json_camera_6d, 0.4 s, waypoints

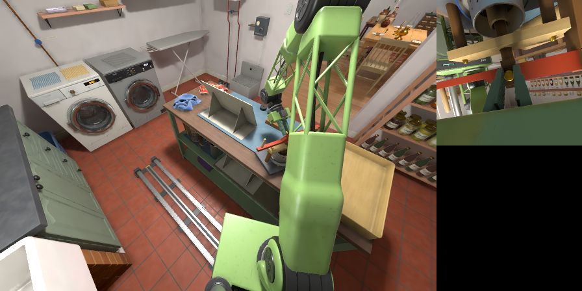R 369 -55 775, 33 94 -12, 93 -29 24, 16. Base. Camera 766, 0 -63 -78
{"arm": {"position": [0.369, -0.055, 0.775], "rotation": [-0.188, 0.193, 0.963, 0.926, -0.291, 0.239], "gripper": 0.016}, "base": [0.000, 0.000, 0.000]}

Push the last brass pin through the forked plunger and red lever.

{"arm": {"position": [0.369, -0.055, 0.776], "rotation": [-0.188, 0.191, 0.963, 0.926, -0.291, 0.239], "gripper": 0.028}, "base": [0.000, 0.000, 0.000]}
